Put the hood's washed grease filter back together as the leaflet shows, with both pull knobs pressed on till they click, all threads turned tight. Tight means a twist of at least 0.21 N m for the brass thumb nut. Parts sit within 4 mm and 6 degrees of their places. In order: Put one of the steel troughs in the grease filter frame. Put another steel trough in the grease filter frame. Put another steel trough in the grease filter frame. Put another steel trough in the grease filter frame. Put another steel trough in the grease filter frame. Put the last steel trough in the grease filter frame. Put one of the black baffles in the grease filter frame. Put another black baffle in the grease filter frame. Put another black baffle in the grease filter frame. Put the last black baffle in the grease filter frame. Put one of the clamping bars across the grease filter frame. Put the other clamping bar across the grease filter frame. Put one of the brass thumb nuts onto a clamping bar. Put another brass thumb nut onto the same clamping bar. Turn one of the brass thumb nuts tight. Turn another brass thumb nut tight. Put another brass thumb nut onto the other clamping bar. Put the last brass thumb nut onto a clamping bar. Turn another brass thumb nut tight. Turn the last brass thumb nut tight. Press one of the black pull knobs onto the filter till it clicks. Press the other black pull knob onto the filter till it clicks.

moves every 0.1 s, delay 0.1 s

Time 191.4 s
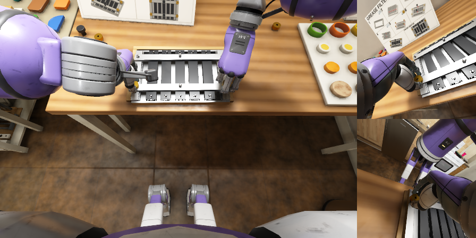C568 R536594314500600500463500407019t514530624i525563625m506564625r490540560e594525296 L470594314500600500506500400019t515472625i524439626m506437625r490459560e399533287 E500569

R502500500500553500500 L501501499499554500500t503475491i498513495m499510495r500499498
R502500500500548501500 L501501498499549499500r500499498
R502500499500543501500i497488496m500488495r500501499e527495470 L501500498500544499500t503476492m500510496e490480485
R502500499500541500500 L502500498500541499500r500499499
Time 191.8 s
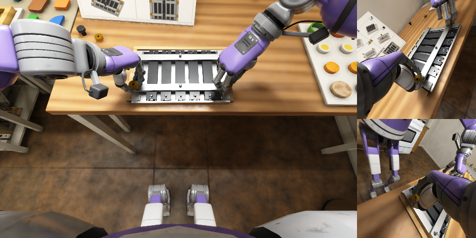C568 R537594314500600500409500458018t514530624i525563626m506564626r490541557e608525283 L471594313499600499436499423018t514471624i525440626m505436625r490458557e387525273 E500569

R502500499500536500500 L501500499500535499500
R502500499501533500500t504521493r499501499 L501500499500533499500
R502500499501532500500 L501500499500532500500
R502500499500533500500e509493484 L501500499500532500500e505510509
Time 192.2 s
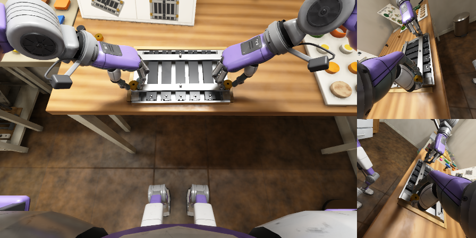C568 R537594313501600500401501510019t515531624i524564626m506564626r490542556e616523273 L471594313500600500406500467018t514471624i525441625m506437625r490457556e387518273 E500569

R502501498500533500500 L501500499500533500500e506522509
R501501498500535500500e507505487 L501500498499536500500
R501501498500535500500 L501500498499536500500
R501501498500537500500 L501500497500537500500
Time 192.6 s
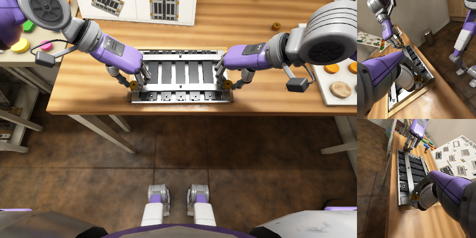C568 R536594313500600500418500557019t515531624i524564626m506564626r489543556e619523267 L471594313500600500401500517018t515472625i525441625m506437625r490457556e390523278 E500569

R501501498500540500500 L501500497500540500500
R501500498500545500500e490513517 L500500497499545500500
R501500498500550500500 L500500497499550500500e533502531
R500500499500552499500 L500500498500552501500
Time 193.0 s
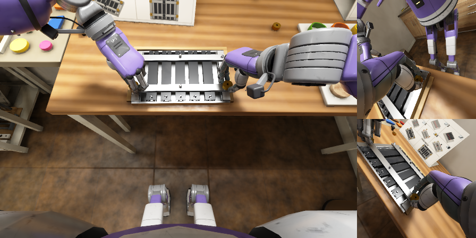C568 R536594313499600499468500595019t516531624i524564626m506564626r489543556e618528269 L470594312501600500430501572018t515472625i525441625m506438625r490457556e399526288 E500569

R500500499500553499500t501520493i497486495 L499500498500553501500e537499527
R500500499500548499500 L499500498500548501500
R499500499500541499500e463513532 L499500499500541501500e528493517
R500500499500525499500 L499500499500525501500
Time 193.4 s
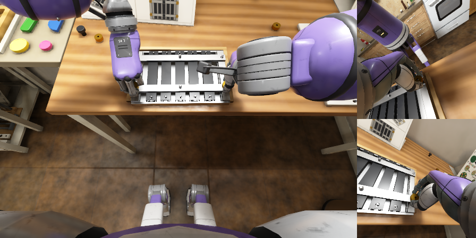C568 R536594313499600500540501592019t516530624i524564626m506564625r489543556e603537286 L470594312501600500497500600018t516472625i525441625m506438625r490457556e414526299 E500569

hold
Rt501518494i498488496m500490496
Rt501520494i498487496m500489496
Rt501517495i498489497m500491497 Lt500480494i497509497m500507497
Rt500507498i499496499m500496499 Lt500492498i499504499m500503499
Rt500499500i500501500m500501500 Lt500501500i500499500m500499500
Ri500501500m500501500 Lt500501500m500499500
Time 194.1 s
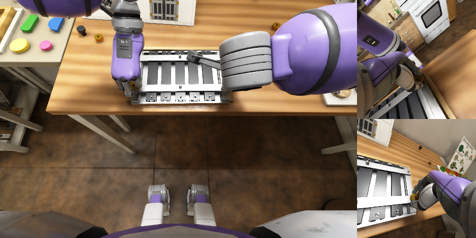C568 R536594313500600500553500585020t516529624i524564626m506564626r489543556e597538291 L470594312501600500512500599019t516473625i525440626m506437625r490457556e418524301 E500569

R500500499500497500500t500498500i500501500m500502500 L500500499500498501500t500501500i500498500m500498500
R500500499500484500500t500498500i499502500m500502500e513491492 L500500499500484501500t500501500i500498500m500497500
R500500499500469500500t500495499i499505499m500505499r500500501 L501500499500469500500t500504500i500494500m500495500r500500501
R501500499500458500500t499496500i499505499m500506499r500499505 L501500499500458500500t500505499i500491500m500494500r500502505e472500483
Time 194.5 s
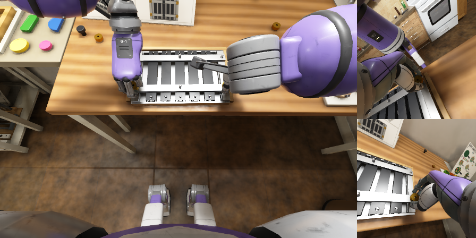C568 R536594313500600500538500592025t516527624i524567626m506567626r489543556e600536289 L470594312500600500495500600025t516476625i525438626m506435625r490457556e416524300 E500569

R501500499500451500500m500504499r501497506 L501500500500451500500i499492500r500501505
R501499499500449501500i500501500m500501500r501498507e535481457 L501500500500449500500t500501500r500501505e465499473
R502499500500447501500r500499505 L501500500500448499500t499498500i499499500m501499500r500501505
R501499500500452501500r500500504 L501499501501453499500r500501504
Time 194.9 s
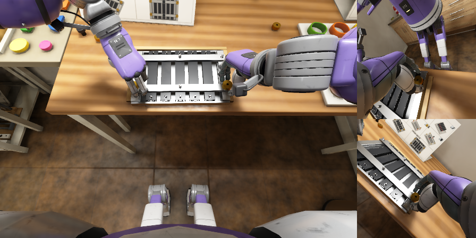C568 R536594312501600499466501594033t515523624i523571625m506571625r490540563e614529274 L470594312499600500429500571036t516480624i524429626m506429625r490459562e403524292 E500569

R501500501500460501500e508482487 L500499501500460499500r500501503e476495474
R501500502500463501500 L500500501500462499500t500499500
R501499502500465501500m501500500 L500501501500464500500
R501500501500467501500 L500501500500467500500
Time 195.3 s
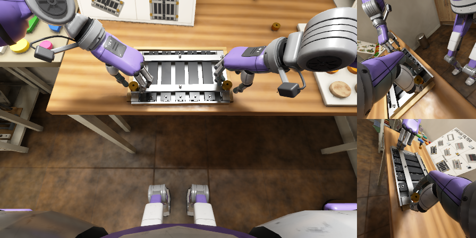C568 R537595313501600499418501558033t515523624i523571625m506571625r490540566e619522267 L471595312500600500401500517034t515478624i524429626m507429625r490460566e392523280 E500569

R501499502500467500500 L500500500501468500500e490489486
R500500502500468500500e494508511 L501500500501468500500e492493488
R500500501500466500500e494519511 L501499500500467500500
R500500500500465501500 L500500500499466499500
